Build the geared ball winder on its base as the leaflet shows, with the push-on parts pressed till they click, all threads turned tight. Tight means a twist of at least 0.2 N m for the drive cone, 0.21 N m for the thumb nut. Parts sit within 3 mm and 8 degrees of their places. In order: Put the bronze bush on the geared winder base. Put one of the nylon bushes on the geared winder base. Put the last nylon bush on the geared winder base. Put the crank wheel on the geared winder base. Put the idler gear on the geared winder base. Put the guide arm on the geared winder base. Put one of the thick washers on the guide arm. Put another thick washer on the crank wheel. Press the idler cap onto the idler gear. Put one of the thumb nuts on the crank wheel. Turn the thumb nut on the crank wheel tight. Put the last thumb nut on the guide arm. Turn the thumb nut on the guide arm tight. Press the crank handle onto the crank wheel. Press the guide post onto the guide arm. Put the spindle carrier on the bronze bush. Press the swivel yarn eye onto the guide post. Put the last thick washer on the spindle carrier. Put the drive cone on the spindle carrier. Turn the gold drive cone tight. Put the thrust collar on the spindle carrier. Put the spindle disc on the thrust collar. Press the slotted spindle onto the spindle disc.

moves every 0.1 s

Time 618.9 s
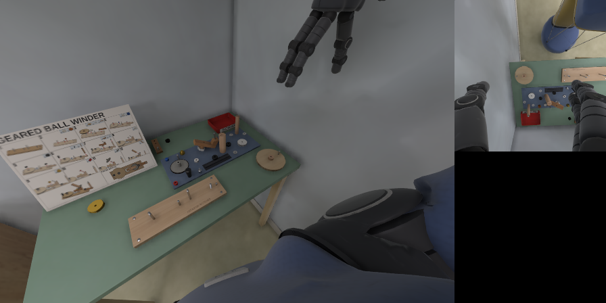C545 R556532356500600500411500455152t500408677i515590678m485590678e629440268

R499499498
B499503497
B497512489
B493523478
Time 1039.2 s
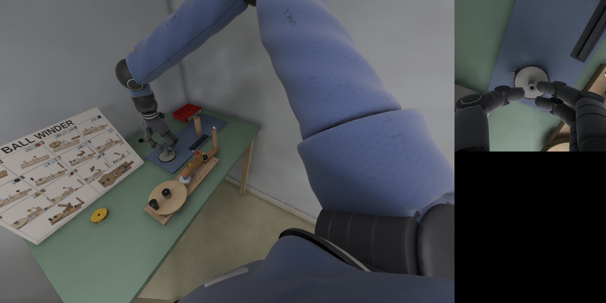C545 R423628387500600501598500482018t500479659i515519660m485519660e519487380

R500506498
R500514497e500520511
R499519497e502530516
R500520499
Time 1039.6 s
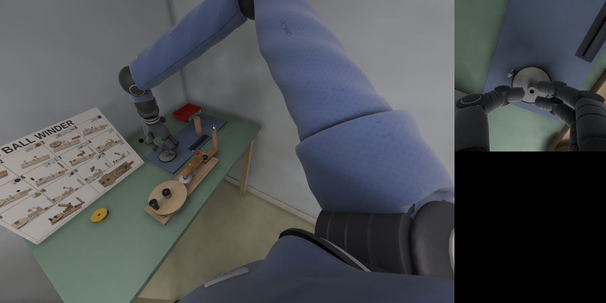C545 R423634386500600500598500482018t500479659i515519660m485519660e519494383

R500517498500500500500
R500512498
hold
R499501499
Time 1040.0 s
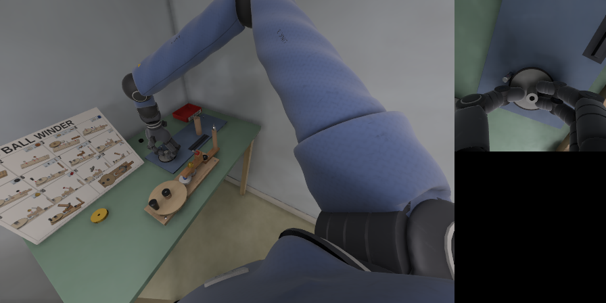C545 R423639386500600500598500482018t500479659i515519660m485519660e518498385

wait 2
R500499499t500505500i500496500m500496500
Rt500506500i500495500m500495500
hold
Rt500501500i500495500m500495500
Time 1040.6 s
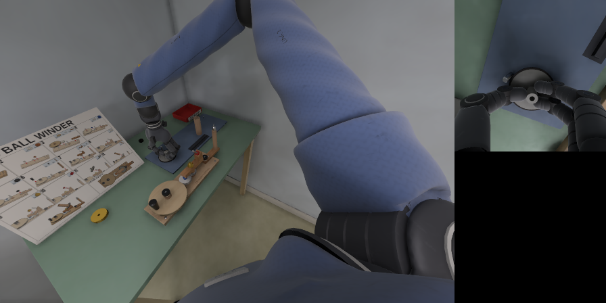C545 R423639386500600500598500482010t500483659i515516660m485516660e518498385

Rt500498500i500495500m500495500
Ri500501500m500495500
Ri500501500m500495500
Rm500495500
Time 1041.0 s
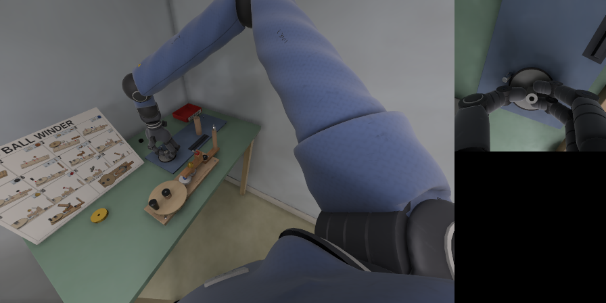C545 R423639386500600500598500482008t500482659i515514660m485510660e518498385

Rt500502499i500497499m500500499
Rt500504499i500496499m500499499
Rt500503499i500497499m500501499
Rm500500499
hold
Rt500502499i500497499m500498499
hold
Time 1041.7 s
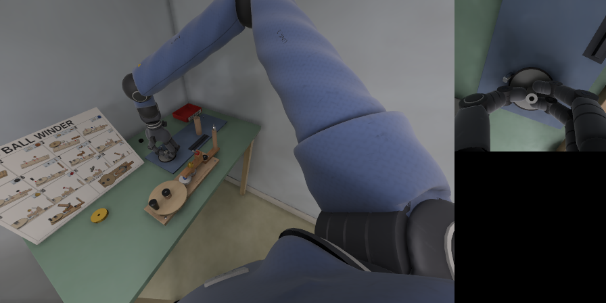C545 R423639386500600500598500482006t500483658i515513660m485510659e518498385

R500498498t500503499
R500493498m500499500
R500487498
R503482494503502500500
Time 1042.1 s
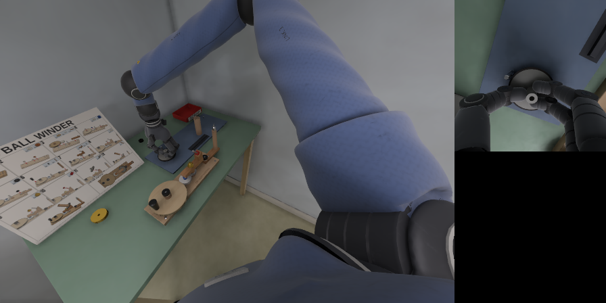C545 R423636386500600500598500482006t500483658i515513660m485510660e519497385

R508479489506504499500m500498499
R514476483509506498500
R519475477511506497500i500497499
R524474472512507496500t500503498e494470482
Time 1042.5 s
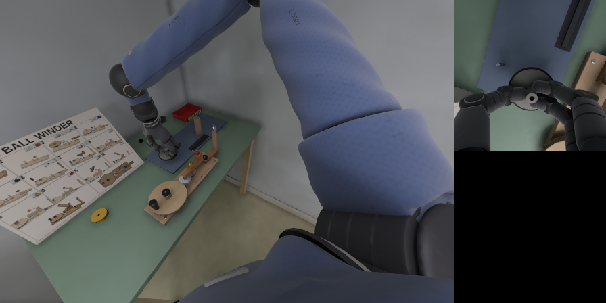C545 R429627380502599512597501475005t500483658i515513660m485510660e521488380

R528473469512507495500t500504498i500496498e492467478
R528473468512507495500e489468477
R528474468512507495500e486471476
R524477472511507494500e480474475
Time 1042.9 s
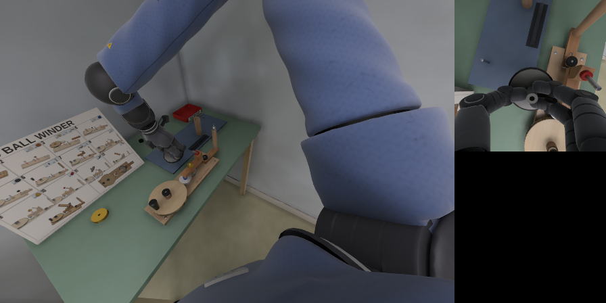C545 R443615366511594531593502464005t500484658i515513660m485510660e517474371

R521481476511508494500e474478473
R516484480511508494500e467481471
R512487483511507493500e460478464
R508490486511507493500e454476455
